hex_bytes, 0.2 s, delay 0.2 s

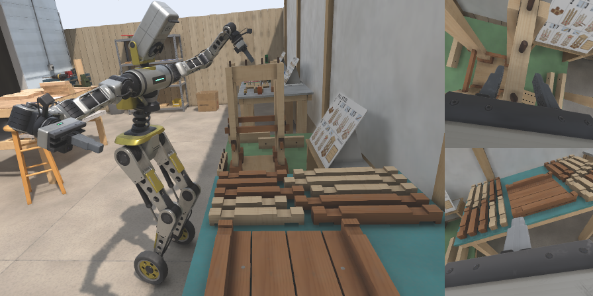R -328 221 673, 90 37 -22, -23 -2 -97, 0. L 160 116 1741, 55 83 -7, -11 -1 -99, 52. Base. Camera 855, -3 35 94, 100 8 0

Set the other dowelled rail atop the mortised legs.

800800800800800800FFF7C28156DC6617A17E787A800800800
